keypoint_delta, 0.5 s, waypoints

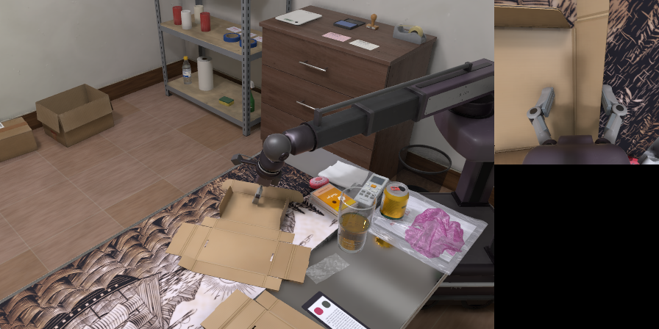R 28 829 1031, -25 95 20, 23 -14 96, 58. Camera 844, 0 58 82, 100 0 0

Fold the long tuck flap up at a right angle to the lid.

R500501482503499537497489510
